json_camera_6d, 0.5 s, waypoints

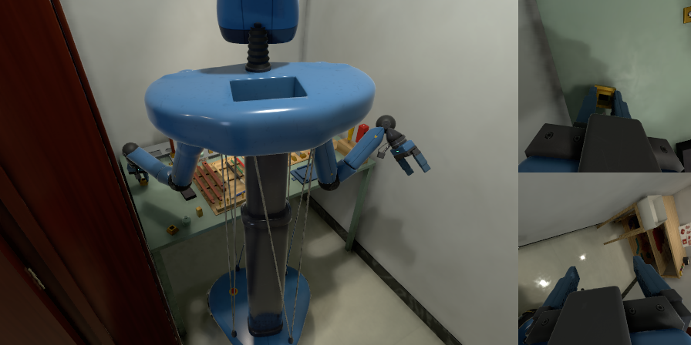R 635 -10 1246, 56 83 -3, 13 -13 -98, 94. L -604 32 1623, -3 61 80, 99 -9 11, 27. Base. Camera 1851, -1 -79 -61
{"right": {"position": [0.635, -0.010, 1.246], "rotation": [0.820, -0.544, 0.178, 0.130, -0.126, -0.984], "gripper": 0.094}, "left": {"position": [-0.604, 0.032, 1.623], "rotation": [-0.137, -0.791, 0.597, 0.990, -0.090, 0.108], "gripper": 0.027}, "base": [0.000, 0.000, 0.000]}

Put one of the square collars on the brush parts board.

{"right": {"position": [0.636, -0.009, 1.246], "rotation": [0.820, -0.544, 0.178, 0.130, -0.126, -0.984], "gripper": 0.094}, "left": {"position": [-0.544, -0.025, 1.596], "rotation": [-0.118, -0.824, 0.554, 0.992, -0.066, 0.112], "gripper": 0.000}, "base": [0.000, 0.000, 0.000]}
